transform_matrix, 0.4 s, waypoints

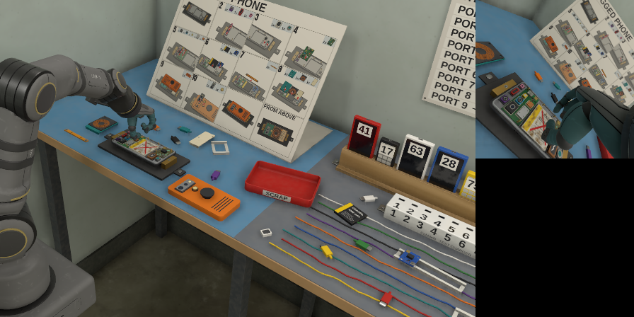R 519 95 63, 2 -3 -100, 100 0 2, 8, tips 14 25 90, 15 54 91, 5 36 62. Base. Camera -313 -739 804, 69 45 -56, 58 -81 7
matrix: 0.002 1.000 0.021 0.519 1.000 -0.001 -0.026 0.095 -0.026 0.021 -0.999 0.063; gripper: 0.008; thumb: 0.014 0.025 0.090; index: 0.015 0.054 0.091; middle: 0.005 0.036 0.062
base: 0.000 0.000 0.000

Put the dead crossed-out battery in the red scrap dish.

matrix: 0.002 1.000 0.018 0.519 1.000 -0.002 -0.026 0.094 -0.026 0.018 -0.999 0.054; thumb: 0.015 0.024 0.090; index: 0.014 0.054 0.091; middle: 0.005 0.037 0.062
